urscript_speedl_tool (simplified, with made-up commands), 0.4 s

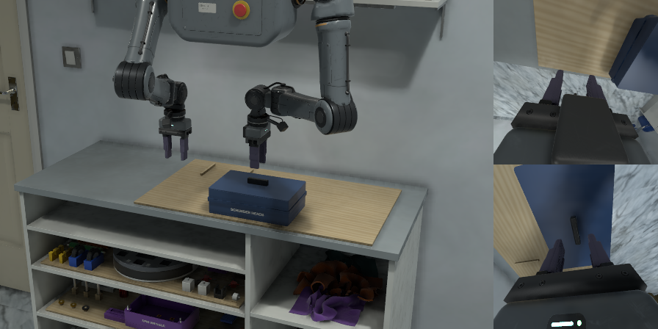R 40 756 2094, 0 100 0, -38 0 -93, 47. L -224 759 2162, 0 100 0, 93 0 -38, 47. Base. Camera 928, 0 34 94, 100 -1 0

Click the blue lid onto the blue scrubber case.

right: speedl(in_tool([0.002, 0.000, -0.064, 0.01, 0.01, 0.00]), a=5)
right: rq_move(129)
left: speedl(in_tool([-0.001, 0.000, 0.000, 0.00, 0.00, 0.00]), a=5)
left: rq_move(128)
set_base([0.000, 0.000, 0.000])
